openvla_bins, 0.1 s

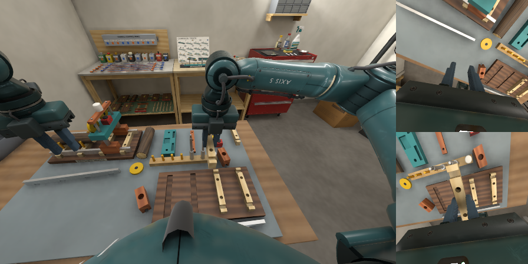R 36 32 402, -5 73 68, 100 0 7, 20. L -354 42 353, 0 74 67, 94 -22 24, 30. Base. Camera 511, 0 -74 -67

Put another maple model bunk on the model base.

117 143 121 129 126 129 22 128 128 128 128 128 128 69 128 128 128
